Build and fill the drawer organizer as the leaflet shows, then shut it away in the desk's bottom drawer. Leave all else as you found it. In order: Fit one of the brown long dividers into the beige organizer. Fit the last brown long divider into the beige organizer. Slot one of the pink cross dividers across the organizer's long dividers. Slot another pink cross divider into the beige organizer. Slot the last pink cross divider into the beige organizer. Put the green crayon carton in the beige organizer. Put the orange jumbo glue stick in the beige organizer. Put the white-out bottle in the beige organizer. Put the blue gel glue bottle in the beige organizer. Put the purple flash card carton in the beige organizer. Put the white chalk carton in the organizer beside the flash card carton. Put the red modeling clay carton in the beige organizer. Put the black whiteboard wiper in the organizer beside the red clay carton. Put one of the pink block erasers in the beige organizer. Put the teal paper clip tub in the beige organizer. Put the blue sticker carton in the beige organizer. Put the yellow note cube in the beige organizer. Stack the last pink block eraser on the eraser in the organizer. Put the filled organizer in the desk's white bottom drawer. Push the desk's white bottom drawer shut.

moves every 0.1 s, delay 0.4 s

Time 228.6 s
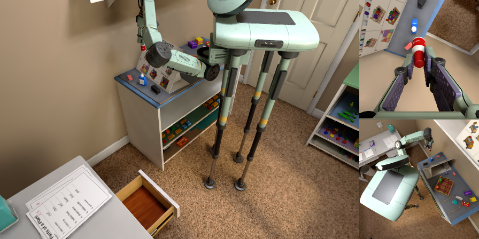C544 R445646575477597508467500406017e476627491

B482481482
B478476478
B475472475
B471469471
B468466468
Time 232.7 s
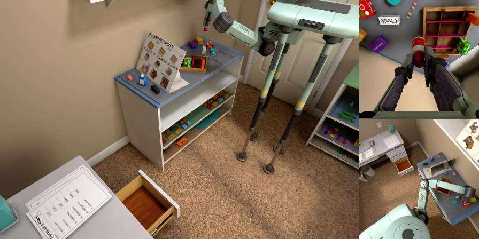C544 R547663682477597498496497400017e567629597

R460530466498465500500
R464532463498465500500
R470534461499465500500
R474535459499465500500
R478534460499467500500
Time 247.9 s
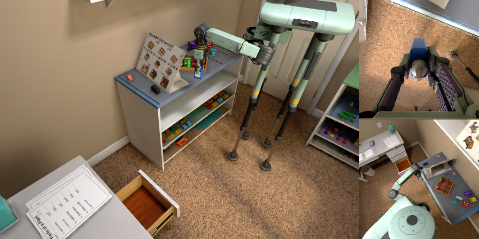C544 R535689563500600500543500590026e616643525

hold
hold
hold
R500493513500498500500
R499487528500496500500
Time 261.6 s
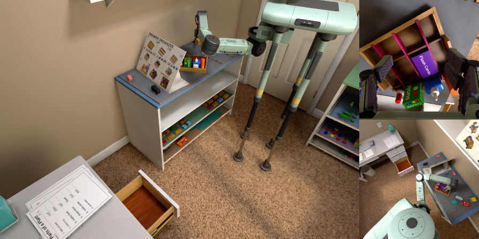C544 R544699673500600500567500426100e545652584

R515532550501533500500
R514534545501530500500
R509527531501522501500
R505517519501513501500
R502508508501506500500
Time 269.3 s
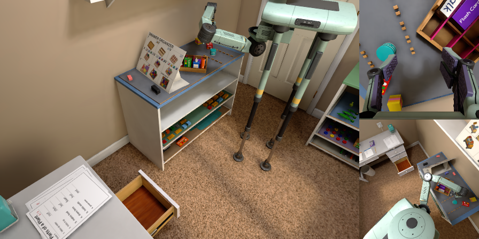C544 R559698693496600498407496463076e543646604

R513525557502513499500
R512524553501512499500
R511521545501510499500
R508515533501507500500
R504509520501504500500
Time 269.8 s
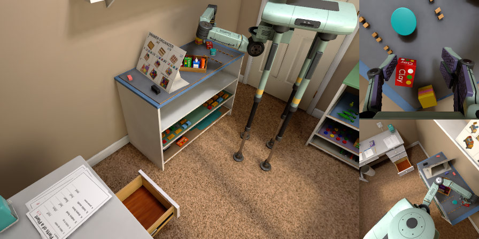C544 R566710721499600499401499485076e544654634

R502505509501502500500
hold
R500501500
hold
R500502500
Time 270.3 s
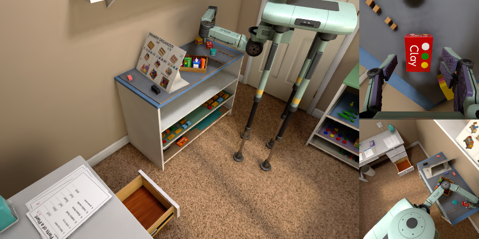C544 R570717736500600499400500497076e548659648

R500508500501500500500
R500515501
R500515501
R500510501
R500504500
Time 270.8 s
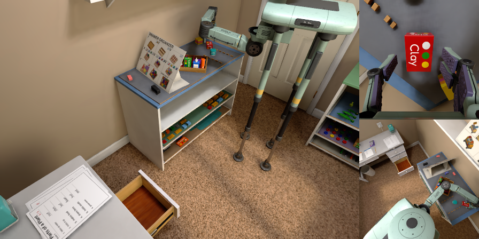C544 R570719736500600500400500497076e548659648

hold
hold
R500500500500500500466
hold
hold
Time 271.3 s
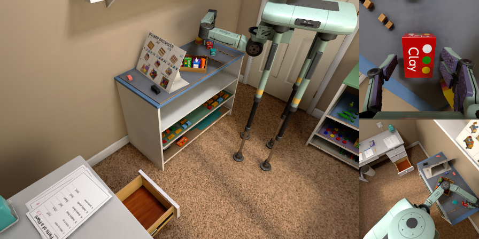C544 R570723736500600500400500497076e548662648

hold
hold
hold
hold
hold
hold
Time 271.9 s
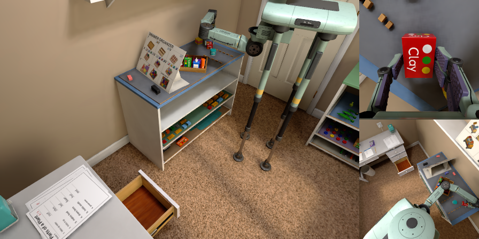C544 R570723736500600500400500497052e548662648

hold
hold
hold
R495491492500492500500
R490481483500483500500
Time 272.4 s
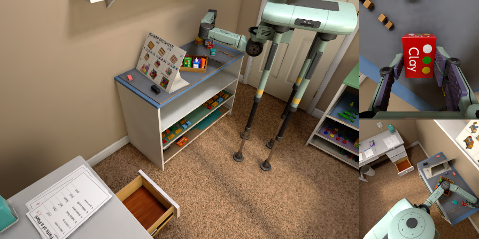C544 R570723736500600500400500497051e548662648

R484476473500474500500
R480477467500467500500
R478479464499463500500
R478480463499462500500
R479479463500463500500
R479478463500463499500
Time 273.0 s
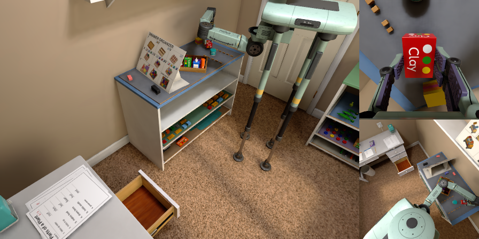C544 R562714724500600501410500456051e544656637

R478476463500462499500
R478476462499462500500
R479476463499464500500
R479476462499463500500
R479479462500463500500
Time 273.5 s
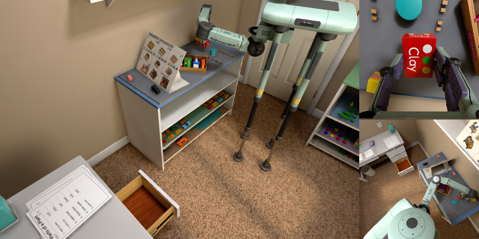C544 R551702704500600501460501408051e542648616

R479484463500464500500
R479493463500463499500
R479501464499463499500e506504468
R478510464499463500500e504511470
R478517465500463500500
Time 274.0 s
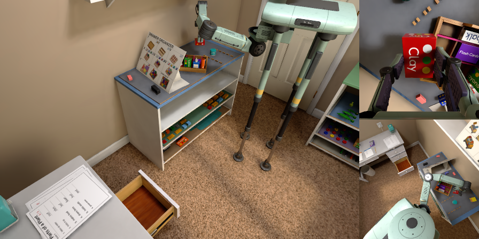C544 R540692686499600501521501402051e546639595

R478526465500462500500
R479530467500464500500
R479531468499465500500
R481528471499469500500
R487520479500478501500
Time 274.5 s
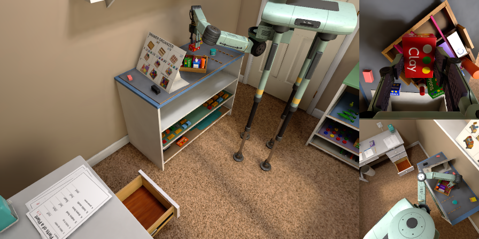C544 R529699667500600501579500438051e550642579

R492512487500486501500
R497505494
R498501498500498500500
hold
hold
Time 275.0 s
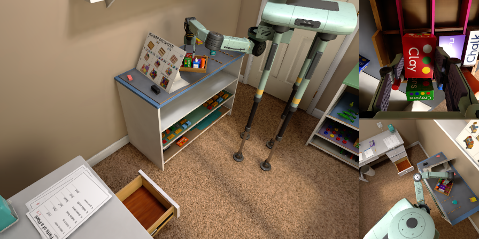C544 R520712654500600500599500484051e553645569

R500508501
R500516501
R499519500
R499516499
R500511500
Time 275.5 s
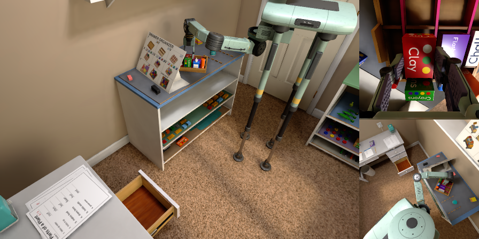C544 R520714654500600500599500484051e553646569

R500508500
hold
R500501500500500500510
R500500500500500500508
hold
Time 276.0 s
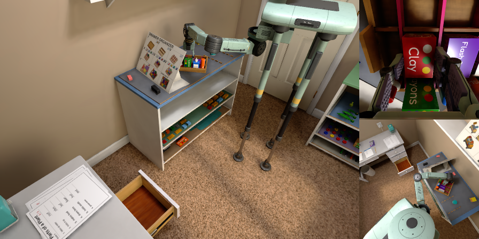C544 R520721653500600500599500484051e551650569

hold
hold
hold
hold
hold
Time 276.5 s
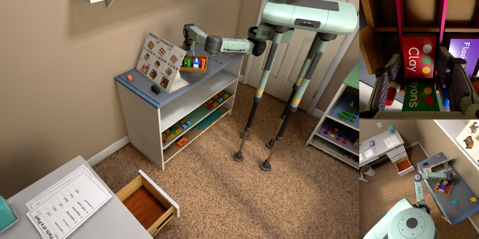C544 R520721654500600500599500484061e551650569

hold
R500492500
R500482499500499500540
R497467495500495500500
R493456489500490500500
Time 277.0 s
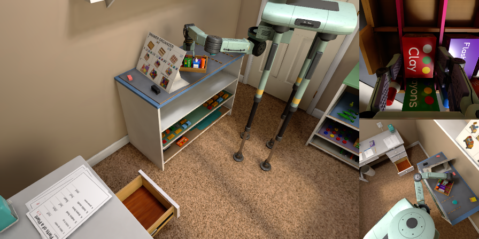C544 R520721653500600500599500484059e551650569

R488448482500483500500e512480493
R484445477500477500500e510488492
R482445474500474499500e510486493
R481444472500473499500
R480447471499473500500
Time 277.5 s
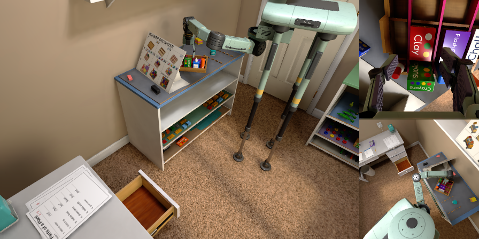C544 R516700648500600500600500503086e556641567

R479450470499473500500
R476455466499471500500
R474460463499470500500e506489503
R471467459499469500500e500497504
R468474457500468500500e498497506
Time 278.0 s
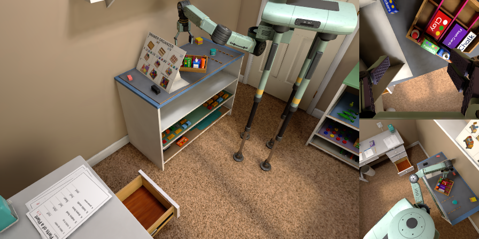C544 R505671632500600501586499551099e562631565

R467484455499467500500
R467493454499467501500
R467505454499467501500
R469515456499469501500
R473525459499472500500
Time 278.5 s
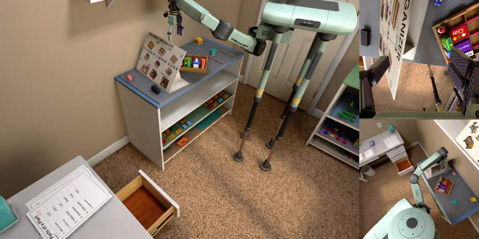C544 R491657613501600501549499587099e563627568

R475534461499473500500
R477544463499475501500
R479552465499477501500
R481555466499478501500
R481556467499478501500
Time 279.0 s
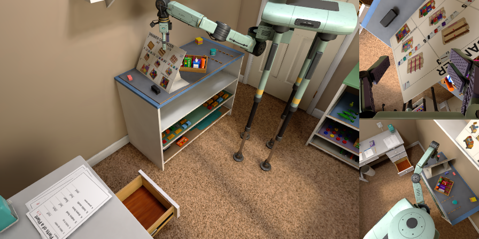C544 R475665590501600501496499600099e559632569

R481556468499478500500
R481557469499478500500
R485555475499482501500
R489552482499488501500
R494541490500494501500
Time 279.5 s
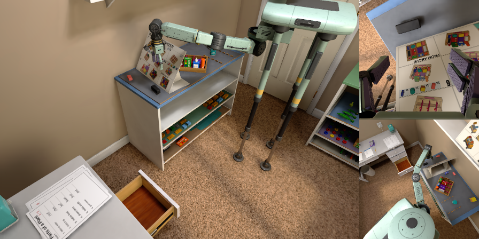C544 R465693572501600501455500589099e554646567

R497529497
R500514500
hold
hold
R499500500
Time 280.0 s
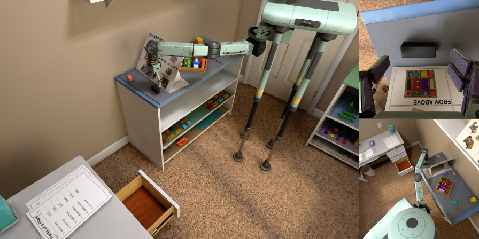C544 R460717564500600501438500579099e551659567

hold
hold
hold
hold
R501509500
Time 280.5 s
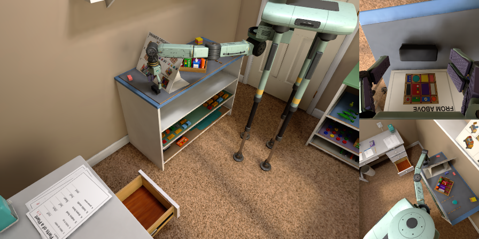C544 R460717564500600500439500579099e551659567

R502518500
R501518500
R500511500499500500500
hold
R500501500500500500500
hold
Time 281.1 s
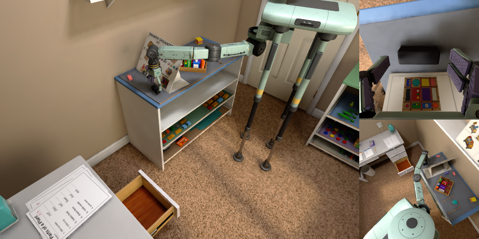C544 R461723564500600500439500579099e551662565

R500500500500500500467
hold
hold
hold
hold
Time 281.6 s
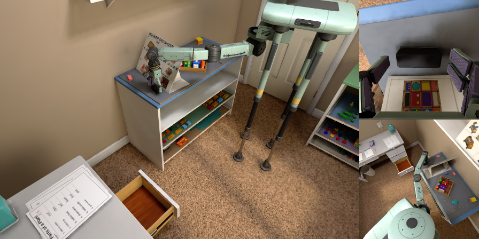C544 R461724564500600500439500579096e551662565

hold
hold
hold
hold
hold
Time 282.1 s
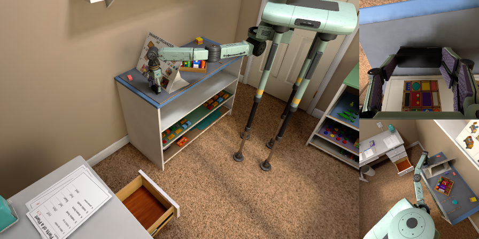C544 R461724564500600500439500579075e551662565

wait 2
R500494500
R501486500
R504474499
R511465497500501500500
R524462494500504500500
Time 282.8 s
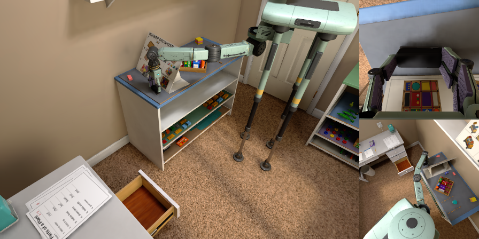C544 R461722564500600500439500579075e551662565

R538463491501506499500
R549464488501507499500
R554465488501507499500
R556465487501508499500
R555465487501508498500
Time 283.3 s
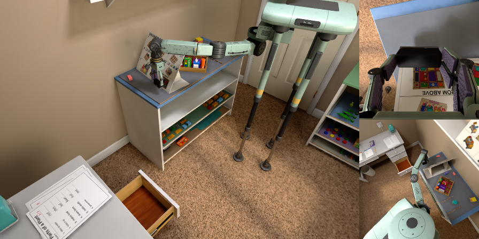C544 R473704561499600499444500583075e561650555

R555466488501508498500
R555467491501508499500e546492478
R552471499500509499500e540499481
R547477509500511499500
R542484526501514498500e525500491
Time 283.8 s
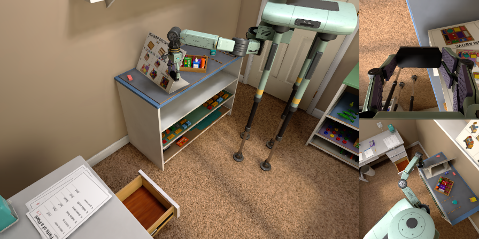C544 R502685554499600500456500590075e588637537

R536491540501516498500e514503494
R525498551500516498500
R514503557500515499500
R503508562501512499500e472505508
R493510562501509499500e462507512
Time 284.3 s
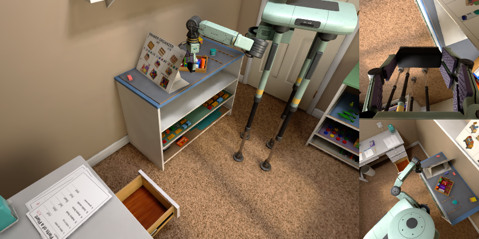C544 R523676563499600499476500597075e605637530

R487512564501508500500
R484512563501507500500
R483512562501506500500
R482513562501506501500
R482513563501506501500
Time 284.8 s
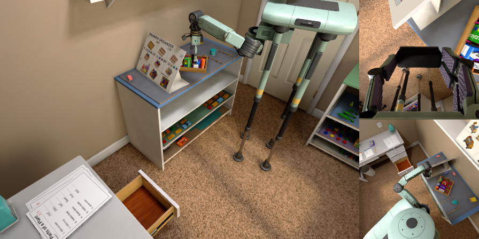C544 R524680595500600499496501600075e590637536

R482513563501506501500
R482513563501506501500
R482513561501506501500
R484516556501505501500
R486521547501504501500
